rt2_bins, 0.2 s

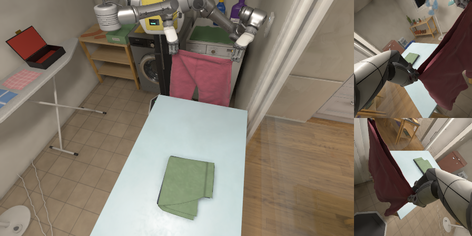R 334 93 381, -13 -4 -99, 94 30 -13, 0, tips 17 42 134, 25 55 136, 4 53 136, -12 51 131. L 427 455 380, 11 -9 -99, -77 63 -14, 0, tips 18 -50 133, 28 -58 137, 5 -47 131, -11 -51 131. Base. Camera 1324 158 986, -60 -4 -80, -2 100 -4

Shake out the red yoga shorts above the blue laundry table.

0 128 128 111 128 128 128 255 128 128 128 128 128 128 128 128 128 128 128 128 128 128 111 128 128 128 255 128 128 128 128 128 128 128 128 128 128 128 128 128 128 128
